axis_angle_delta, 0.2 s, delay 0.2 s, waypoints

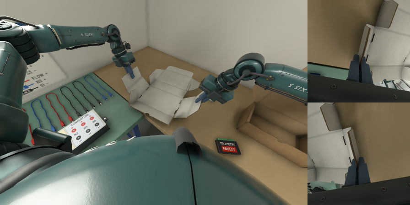R 438 -111 100, 9 33 -94, -25 -90 -34, 2. L 537 254 99, -8 -32 -94, -25 -91 33, 2. Base. Head 14 52. Camera 103 18 460, 60 15 -78, 24 -97 0

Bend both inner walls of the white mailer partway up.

right position: 1.0 3.3 2.0; rotation: -0.88 0.41 0.25 0.4; gripper: 0.0
left position: -1.0 -3.3 2.0; rotation: 0.27 0.41 -0.87 0.3; gripper: 0.0
base: 0.0 0.0 0.0
